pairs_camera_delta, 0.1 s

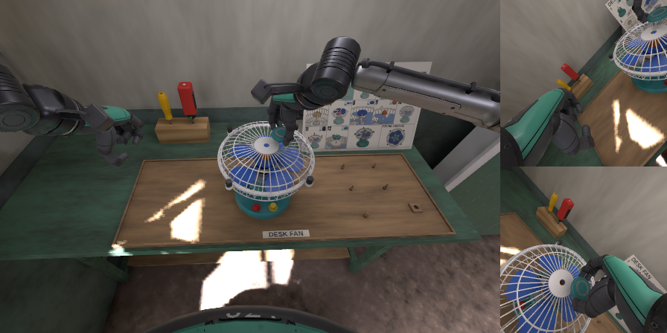R 73 -81 514, 0 65 76, -30 -73 62, 42, tips 15 17 124, 24 74 125, 7 75 125, -9 41 60, -21 40 54. L -252 -30 465, 0 64 76, -22 74 -63, 14, tips 18 -26 107, 17 -68 108, 6 -43 74, -10 -40 66, -21 -39 59. Base. Head 0 49. Camera 1427, 0 -64 -77

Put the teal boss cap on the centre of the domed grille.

R: position x=-21 y=-3 z=+10 rotation rx=+0.4 ry=-0.1 rz=+0.1 grip=-15 thumb thumb_x=+0 thumb_y=+6 thumb_z=-1 index index_x=+0 index_y=-3 index_z=+0 middle middle_x=+0 middle_y=-3 middle_z=-1 ring ring_x=+0 ring_y=+0 ring_z=+1 little little_x=+0 little_y=+0 little_z=+0 | L: position x=+0 y=+0 z=+0 grip=-1 thumb thumb_x=+0 thumb_y=+0 thumb_z=+0 index index_x=+0 index_y=+0 index_z=+0 middle middle_x=+0 middle_y=+0 middle_z=+0 little little_x=+1 little_y=+0 little_z=-1 | base forward=+0 left=+0 turn_left=+0.0 | head pan=+0.0 tilt=-0.1
